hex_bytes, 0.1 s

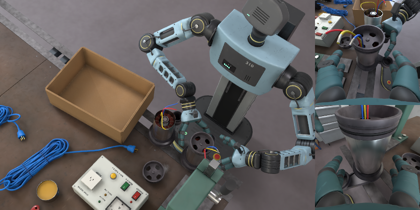R 266 1394 604, 22 47 -85, -97 0 -25, 112, tips 18 -64 131, 19 64 131, -19 64 131, -19 -65 131. L 342 1316 518, -71 58 39, 48 0 88, 111, tips 19 64 131, 19 -64 131, -19 -64 131, -19 64 131. Camera 1506, 6 87 48, 100 -7 0

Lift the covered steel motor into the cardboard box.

7F780080E80080080001680080080080080080080080080080080080080180780E800800800000800800800800800800800800800800800800
